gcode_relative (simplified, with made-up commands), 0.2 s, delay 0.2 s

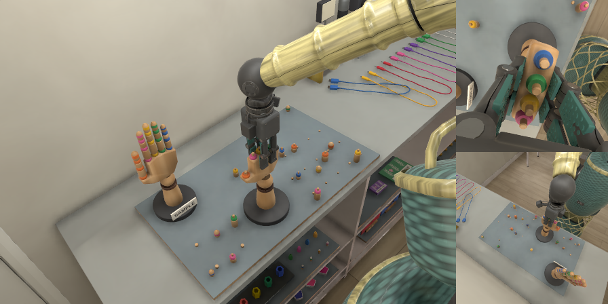R 580 -75 228, 0 0 -100, -99 -12 0, 28. Camera 26 308 892, 64 -33 -69, -54 -83 -11

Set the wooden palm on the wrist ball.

G91 G1 X0.2 Y-0.8 Z0.4 A0.0 B0.0 C0.0 S0.4
